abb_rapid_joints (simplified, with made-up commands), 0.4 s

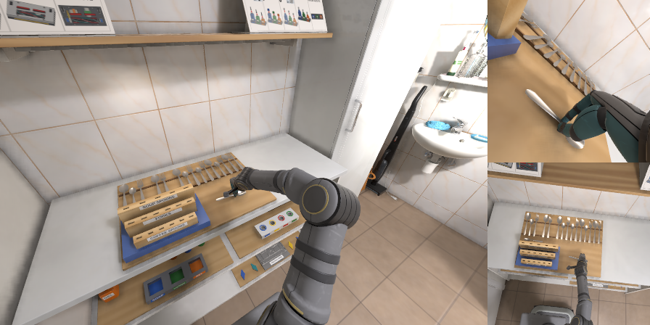R joints 68 41 59 103 -71 22 42, 560 -158 25, 8 -1 -100, 98 -18 8, 0, tips 14 33 104, 14 48 106, 5 37 60. Torso joints 450. Base. Head -30 35. Camera 16 114 619, 71 -41 -58, -50 -86 0
MoveAbsJ [67.9,41.0,58.8,103.2,-71.2,22.2,41.9], v10, fine, tool0;
g_MoveTo 0.0;
Set_thumb [14.3,33.2,104.0];
Set_index [13.8,47.9,106.4];
Set_middle [5.4,36.7,60.0];
Set_torso [449.6];
Set_base [0.0,0.0,0.0];
Set_head [-30.3,35.1];

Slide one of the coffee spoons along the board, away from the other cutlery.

MoveAbsJ [68.7,40.8,59.7,103.1,-70.2,23.1,40.7], v10, fine, tool0;
Set_thumb [14.3,32.2,104.0];
Set_index [13.7,49.5,106.5];
Set_middle [5.4,36.6,60.2];
Set_base [-0.1,0.0,0.0];
